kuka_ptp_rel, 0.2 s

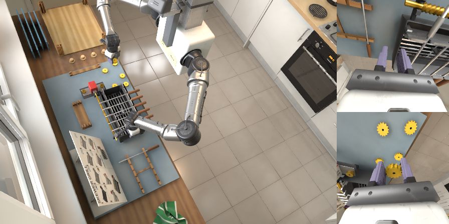R joints 82 56 -113 133 -114 72 -39, 342 -231 991, 0 0 -100, -87 -50 0, 38. L joints 89 57 -118 113 77 -64 59, 444 300 984, 1 0 -100, 0 -100 0, 27. Torso joints 465. Base. Camera 757 857 2454, -34 -35 -87, -87 46 16

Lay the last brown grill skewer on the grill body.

R: GRIP(28.1)
L: PTP_REL {A1 -3.14, A2 2.14, A3 -0.63, A4 -4.50, A5 -0.67, A6 3.51, A7 -5.66}
